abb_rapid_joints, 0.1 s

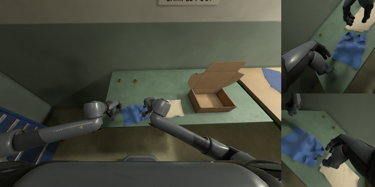R joints 10 36 -53 124 1 -72 50, 448 -52 98, 1 1 -100, 96 28 2, 34, tips 17 21 123, 26 72 125, 6 72 124, -15 72 121. L joints 15 75 -59 137 12 -52 64, 422 163 111, -1 0 -100, -94 33 0, 35, tips 17 -21 124, 26 -72 125, 6 -72 125, -15 -72 121. Torso joints 737. Base. Head 0 52. Camera 125 0 684, 61 0 -79, 0 -100 0
T_ROB_R: MoveAbsJ [9.6,35.8,-52.7,124.1,0.9,-72.2,49.8], vmax, fine, tool0;
T_ROB_R: g_MoveTo 34.2;
T_ROB_R: Set_thumb [16.7,21.5,123.4];
T_ROB_R: Set_index [25.8,72.0,124.6];
T_ROB_R: Set_middle [5.6,72.4,124.3];
T_ROB_R: Set_ring [-14.8,71.9,121.3];
T_ROB_L: MoveAbsJ [15.2,74.6,-59.2,136.7,12.3,-52.2,64.3], vmax, fine, tool0;
T_ROB_L: g_MoveTo 34.7;
T_ROB_L: Set_thumb [17.0,-21.2,123.7];
T_ROB_L: Set_index [25.8,-72.3,124.7];
T_ROB_L: Set_middle [5.6,-72.4,124.7];
T_ROB_L: Set_ring [-14.8,-72.3,121.2];
Set_torso [736.7];
Set_base [0.0,0.0,0.0];
Set_head [0.0,52.1];

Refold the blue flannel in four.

T_ROB_R: MoveAbsJ [9.5,34.5,-54.1,123.0,-0.8,-72.0,50.5], vmax, fine, tool0;
T_ROB_R: g_MoveTo 36.0;
T_ROB_R: Set_thumb [16.7,21.0,123.3];
T_ROB_R: Set_index [25.8,70.8,124.6];
T_ROB_R: Set_middle [5.6,71.5,124.3];
T_ROB_R: Set_ring [-14.8,71.1,121.2];
T_ROB_L: MoveAbsJ [15.9,72.4,-61.3,135.8,11.6,-51.2,61.1], vmax, fine, tool0;
T_ROB_L: g_MoveTo 34.6;
T_ROB_L: Set_thumb [16.9,-21.4,123.7];
T_ROB_L: Set_index [25.9,-72.2,124.7];
T_ROB_L: Set_middle [5.6,-72.8,124.6];
T_ROB_L: Set_ring [-14.9,-72.2,121.2];
